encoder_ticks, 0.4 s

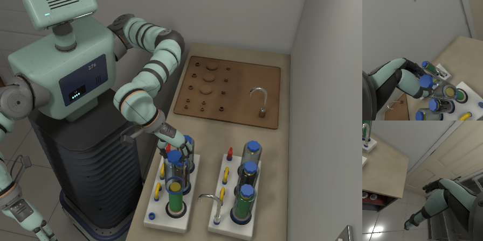R joints 39 74 10 110 114 -123 69, 471 -405 1127, 0 0 -100, 100 0 0, 81, tips 13 -10 103, 18 89 104, 3 90 105. L joints 120 19 -78 62 118 -125 138, 563 -52 1149, 0 1 -100, -86 -51 0, 33, tips 12 -16 104, 18 -61 105, 3 -62 105. Torso joints 242. Base. Camera 951 -449 1906, -45 50 -74, 74 67 0
2488,2891,2159,3297,3344,648,2829,81,13,-10,103,18,89,104,3,90,105,3408,2260,1166,2751,3391,621,3620,33,12,-16,104,18,-61,105,3,-62,105,242,0,0,2048

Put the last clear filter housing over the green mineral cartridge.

2488,2891,2159,3297,3344,648,2829,81,13,-10,103,18,89,104,3,90,105,3372,2262,1150,2791,3354,655,3640,18,14,-36,99,17,-49,103,3,-55,103,242,0,0,2048
